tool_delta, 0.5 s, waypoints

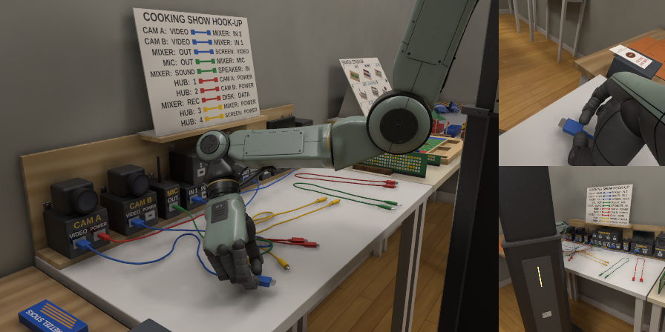R 9 404 657, 37 93 -6, -23 3 -97, 4, tips 22 39 129, 26 71 131, 8 52 79, -13 49 71. Base. Camera 426, 0 27 96, 100 1 0

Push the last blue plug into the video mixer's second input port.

R502500496500500500496t503523487i503477485m500501497r500503497 B500500500
